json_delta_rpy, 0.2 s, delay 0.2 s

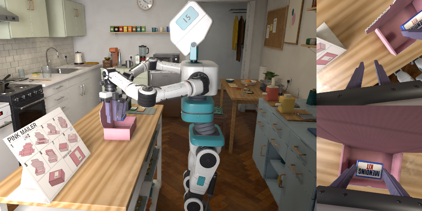R 523 6 121, 19 -1 -98, -2 -100 1, 89. L 523 231 173, 0 0 -100, -50 -87 0, 36. Base. Camera 163 1542 640, 8 -96 -28, -100 -8 0

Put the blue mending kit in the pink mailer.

{"right": {"position": {"x": 13.7, "y": 1.9, "z": -40.8}, "grip": 0.66}}
